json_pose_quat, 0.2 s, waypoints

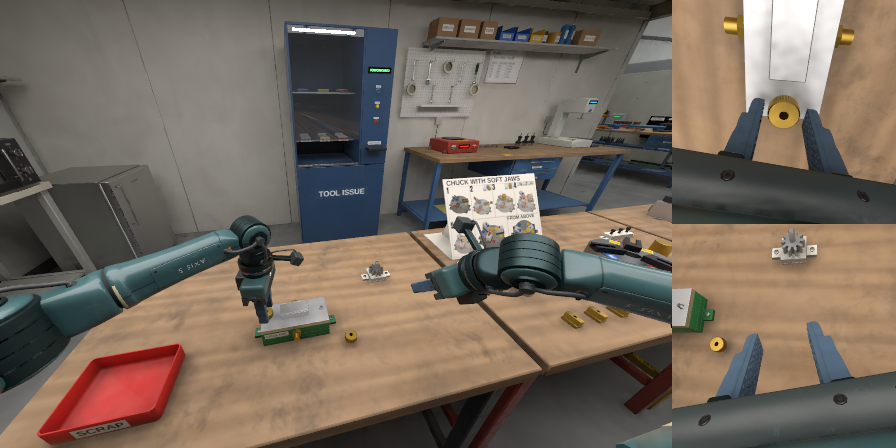R 436 -286 170, 65 15 -74, 22 -98 0, 44. L 523 65 78, -1 0 -100, -99 14 1, 38. Base. Camera 119 -19 506, 87 -19 -46, -21 -98 0
{"right": {"position": [0.436, -0.286, 0.170], "rotation": [0.042, -0.927, -0.102, -0.357], "gripper": 0.044}, "left": {"position": [0.523, 0.065, 0.078], "rotation": [0.004, 0.656, -0.754, -0.003], "gripper": 0.038}, "base": [0.000, 0.000, 0.000]}

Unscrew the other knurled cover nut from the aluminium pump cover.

{"right": {"position": [0.436, -0.287, 0.170]}, "left": {"position": [0.522, 0.065, 0.071], "rotation": [0.003, 0.601, -0.800, -0.004]}}
